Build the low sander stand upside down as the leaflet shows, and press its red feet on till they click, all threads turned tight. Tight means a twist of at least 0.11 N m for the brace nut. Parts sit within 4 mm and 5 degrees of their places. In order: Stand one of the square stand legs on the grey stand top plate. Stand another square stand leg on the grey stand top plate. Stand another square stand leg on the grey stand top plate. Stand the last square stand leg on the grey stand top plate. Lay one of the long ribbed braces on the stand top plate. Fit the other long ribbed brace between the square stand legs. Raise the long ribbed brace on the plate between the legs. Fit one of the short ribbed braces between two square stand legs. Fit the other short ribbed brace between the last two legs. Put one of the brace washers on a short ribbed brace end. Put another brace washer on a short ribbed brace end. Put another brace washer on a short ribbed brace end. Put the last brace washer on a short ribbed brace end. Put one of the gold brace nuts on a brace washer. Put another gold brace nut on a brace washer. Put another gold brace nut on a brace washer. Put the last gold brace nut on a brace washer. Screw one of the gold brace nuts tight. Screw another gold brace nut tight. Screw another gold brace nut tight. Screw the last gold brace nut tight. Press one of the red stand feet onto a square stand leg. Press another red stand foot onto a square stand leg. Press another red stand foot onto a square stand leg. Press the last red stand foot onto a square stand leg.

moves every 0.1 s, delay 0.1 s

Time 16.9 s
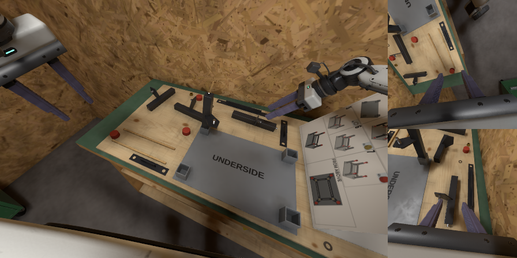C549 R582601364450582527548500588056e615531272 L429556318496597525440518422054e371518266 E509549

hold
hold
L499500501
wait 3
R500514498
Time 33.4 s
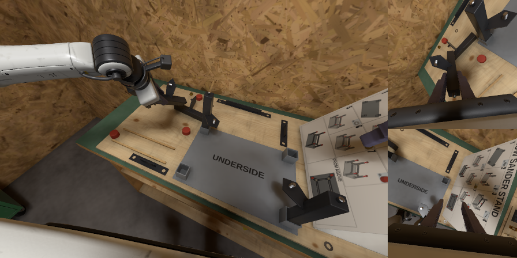C549 R597556292511597521599493485053e635512221 L474578358511581558536551422030e393524295 E509549

L523481448491514523500e545465518
L522482447489514523500e550461514
L521483446487515522500e552467510
L521484445486515521500e553472506
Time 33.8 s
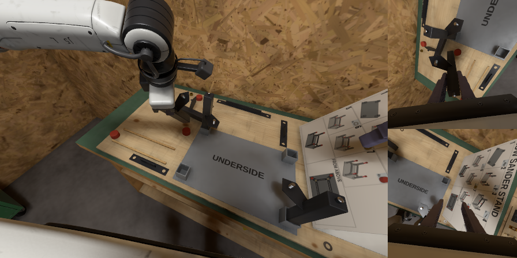C549 R597556292511597521599493485053e635512221 L483570335491589544501544410030e412509303 E509549

L520488443484516521500e556468499
L519494442482518521500e558464491
L514503450482516518500e550475490
L508512463485512514500e537492495
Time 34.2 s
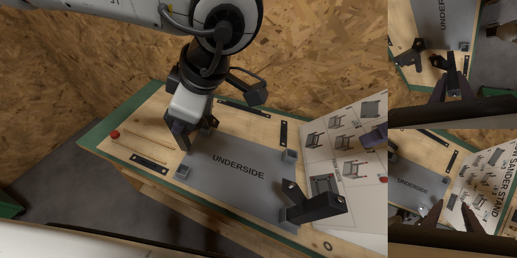C549 R597556292511597521599493485053e635512221 L491566314473592528472520406030e435495303 E509549

L503512478490508508500e523499498
L500506491496503503500e509499499
Le503499499
L500499499499500501500
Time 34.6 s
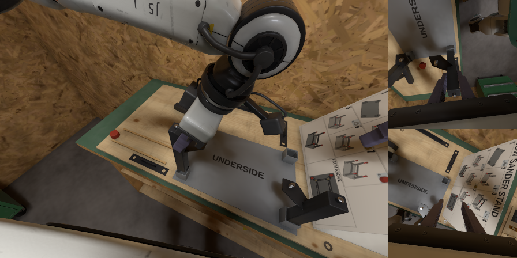C549 R597556292511597521599493485053e635512221 L493571303463591518459502409030e446493302 E509549

R500500500 L500499500
hold
L500500500
L500502500500500501500
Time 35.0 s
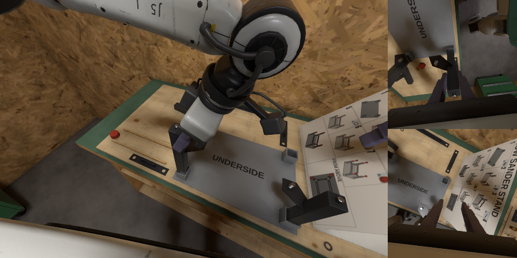C549 R597556292510597521599493485053e635512221 L493571303462591518459501409030e446493302 E509549

L501504500
L501505501499499501500
L501505500
L500505500
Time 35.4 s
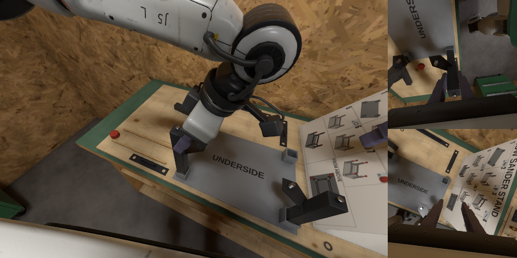C549 R597556292510597521599493485053e635512221 L493573303461591516460499408030e447494303 E509549

L500504500
L500504500
L500504499
L500505499
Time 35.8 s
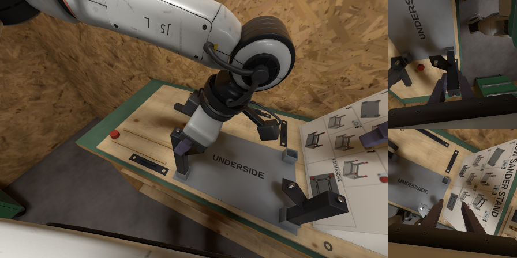C549 R597556292510597521599493485053e635512221 L494575303461591516460499409030e448496303 E509549

L500505499
L500504499
L500504499
L499505499
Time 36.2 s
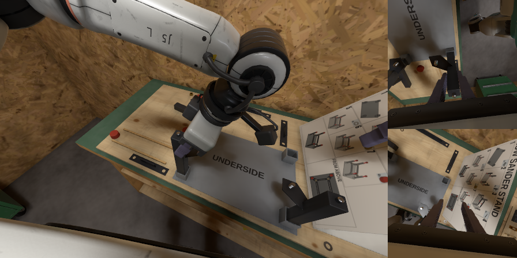C549 R597556292510597521599493485053e635512221 L494578303461591517460500409030e448497304 E509549

L499505500499500501500
L500504500
L500504499
L500504499
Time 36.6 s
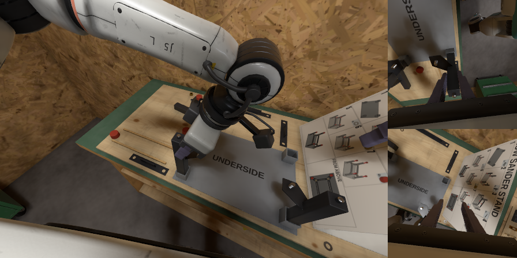C549 R597556292510597521599493485053e635512221 L494580303461591517459499409030e449498304 E509549

L499505499
L499505499
L500504499
L500504499
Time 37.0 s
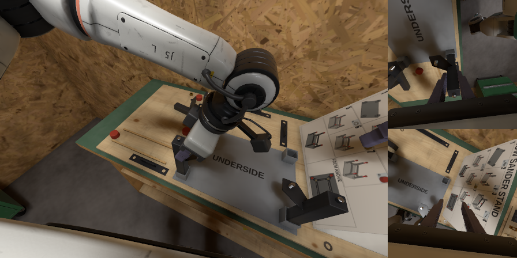C549 R597556292510597521599493485053e635512221 L493583303461591517459500409030e449499305 E509549

L500504499
L499503499
hold
hold
L500501499
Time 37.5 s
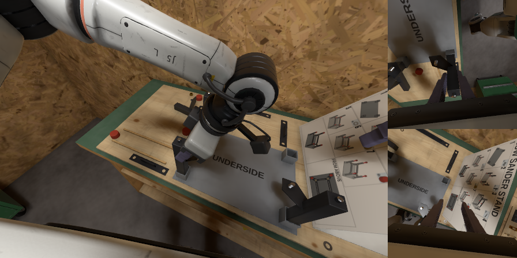C549 R597556292510597521599493485053e635512221 L493584303461591517459500409030e449500305 E509549

L500501500499500500524
hold
L500500499
L500500499
hold
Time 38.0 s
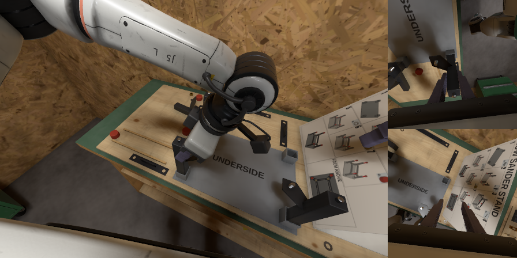C549 R597556292510597521599493485053e635512221 L493584303461591517459500409038e449500305 E509549

L500500500
R500498500 L501498500
R504488503500503500500 L505487498e505491495
R507478505501505500500 L510476496
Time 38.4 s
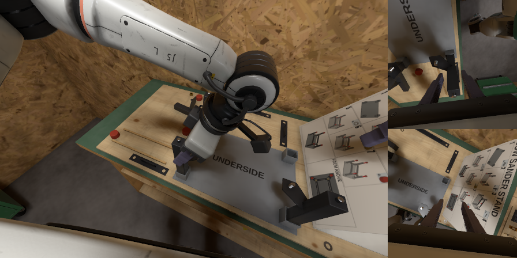C549 R597555292511597521598493484053e635512221 L494583303461591516459499409054e449500305 E509549

R507478504501504500500 L513471495
R505483503501503500500 L510470496500500499500
R503491502500502500500 L495468505500498494500
L478467515499496488500
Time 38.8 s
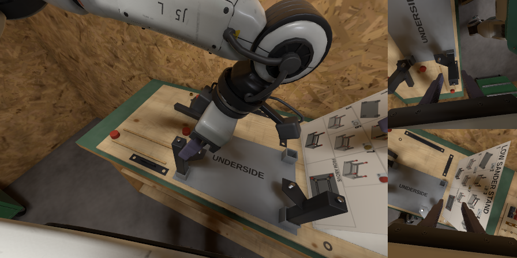C549 R600547294512597522597493478053e633509223 L498570301463591516460500409054e451494302 E509549

R499500500500500500500 L464476522498495484500
R499500500 L458488525498495484500
L457497526498495485500
L456502527498495486500e431524482
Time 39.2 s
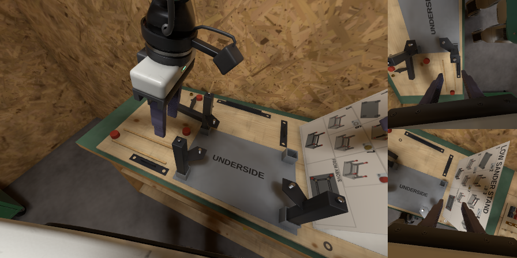C549 R600546294511597522597493478053e634508223 L485561310482598513466506406054e422494300 E509549

L455505527497495487500e438526477
L456506527497495487500e446529475
L456508527497495487500e454529474
L456510527497496488500
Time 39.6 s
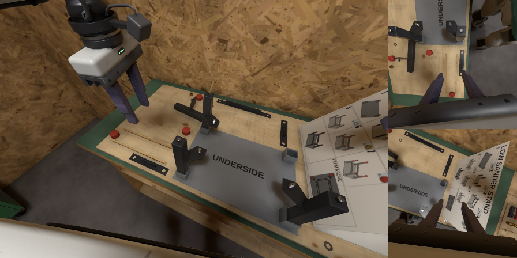C549 R600546294511597522597494478053e633508223 L465562322503600507475508404054e393506291 E509549

L455510527497496489500
L456510527497496489500
L456510527497496490500
L456511527497496490500
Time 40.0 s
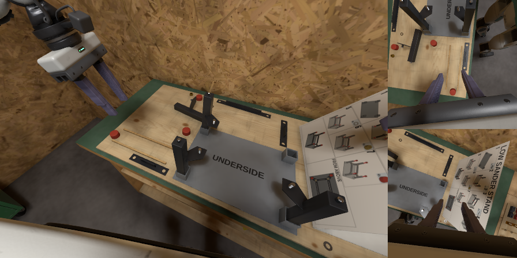C549 R600546294511597522597493478053e633508223 L445567334522598503482507402054e379518280 E509549

L456510527497497490500
L456510527497497491500
L456509526497497491500e503501505
L456508526497497492500e508500512
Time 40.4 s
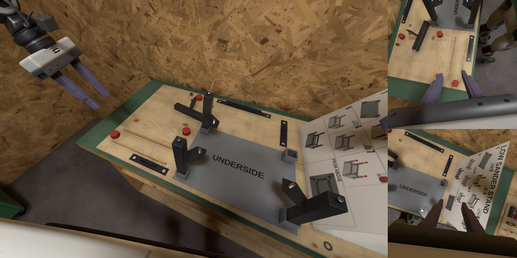C549 R600546294511597522597493478053e633508223 L423572347539592498489503401054e376524277 E509549

L460505525498497494500
L465505522498498495500
L474503517499499496500
L483502512500499498500
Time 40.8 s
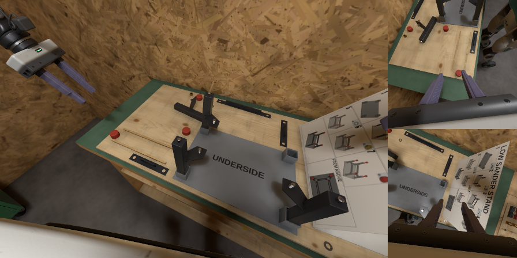C549 R600546294511597522597493478053e633508223 L405575357549587496493500400054e381524285 E509549

L492501506
hold
hold
hold
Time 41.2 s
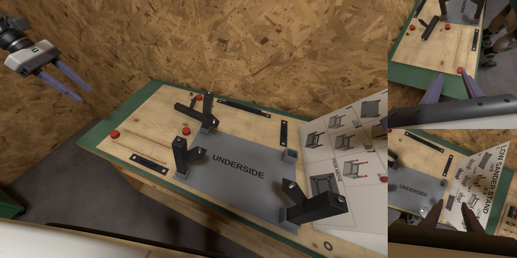C549 R600546294511597522597493478053e633508223 L402575359550587496493500400054e385524289 E509549

B500500493
B500500480
L502499501 B500500465
B500500453
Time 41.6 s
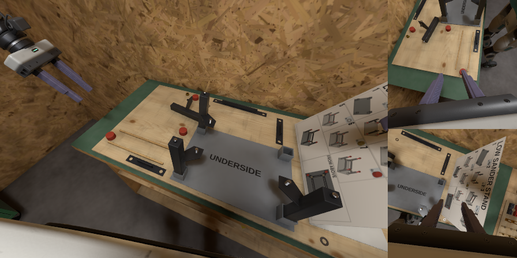C549 R600546294512597521597493478053e634508223 L402575359550587497494500400054e385524289 E509549

R501500499 L502500501 B500500443
R501500499 B500500435
B500500430
B500500429
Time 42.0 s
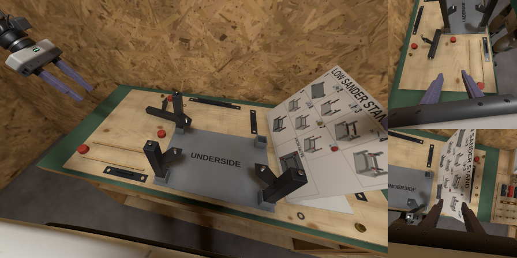C549 R600546293511597522597493478053e633508226 L403575360550587497493500400054e383524286 E509549

B500500431
L500500500 B500500435
L500500500500500500500 B500500443
B500500453
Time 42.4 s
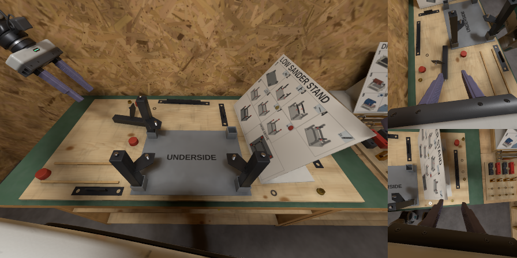C549 R600546293511597522597494478053e633509225 L403575360549587496493500400054e384524287 E509549

L499500500 B500500465
R499500500 B500500479
L498500500 B500500492
R499500501 L498500499
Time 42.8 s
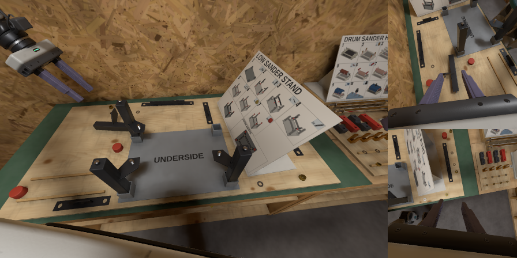C549 R600546293511597522597494478053e633509223 L403575360549587496493499400054e385524289 E509549

hold
hold
R500500500
hold
hold
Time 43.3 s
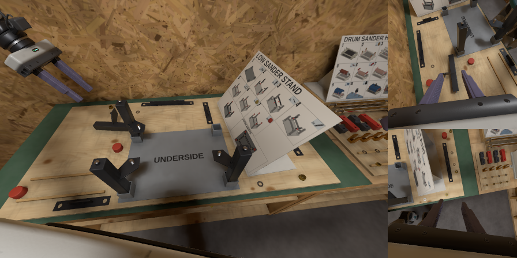C549 R600546294511597521597493478053e633508223 L402575360550587496493500400054e385524289 E509549

L499515500500500500503
L499531501
L498543501
L498547501
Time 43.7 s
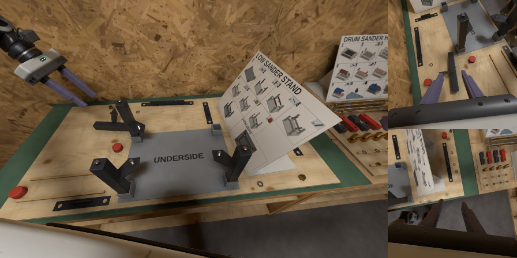C549 R600546294511597522597493478053e633508223 L402582360549587496493500400054e385527289 E509549

L498542500
L499531500
L499516500
hold
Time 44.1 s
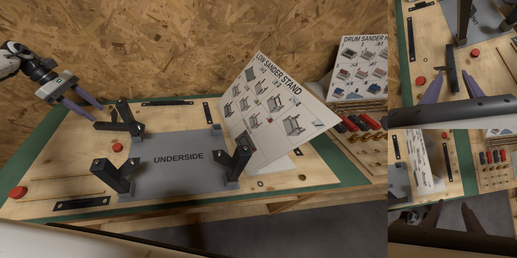C549 R600546294511597522597493478053e633508223 L402600360550587496493499400057e385534290 E509549

L500500500
L500500500500499500500
hold
hold
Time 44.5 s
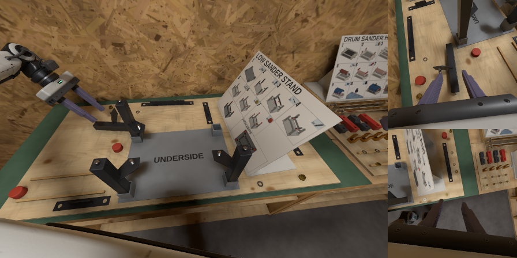C549 R600546294511597522597493478053e633508223 L401601360550587497494500400057e385535289 E509549

L500514500
L501528500501501500500
L501533500
L500531500
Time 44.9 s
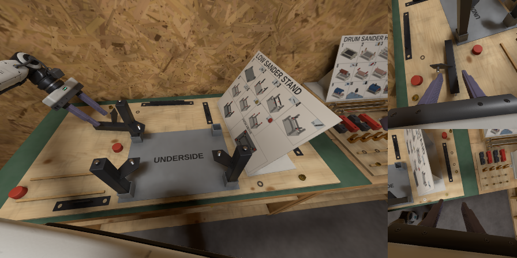C549 R600546294511597522597493478053e633508223 L402609360550587497493500400057e385537290 E509549

L500522500
L500511501
L500504500
hold
